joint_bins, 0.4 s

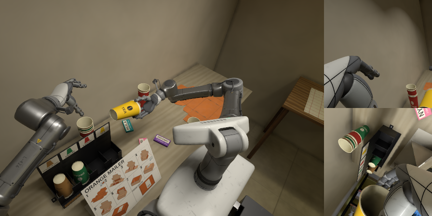R joints 46 84 -66 109 -15 40 -98, 557 -197 452, 18 94 28, 2 28 -96, 73, tips 12 8 134, 25 98 136, 7 98 135, -11 94 131. L joints 65 59 -38 124 73 -46 50, 612 41 605, 7 -61 -79, -73 51 -46, 104, tips 9 10 133, 26 -108 136, 7 -112 136, -10 -44 71. Torso joints 883. Base. Camera 23 317 1164, 42 -60 -69, -74 -66 12

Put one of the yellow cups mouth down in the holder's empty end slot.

100 51 165 116 163 107 86 144 128 126 128 128 128 128 128 127 128 128 128 128 128 128 128 129 128 128 129 255 128 128 128 128 128 128 128 128 128 128 128 128 128 128 128 128
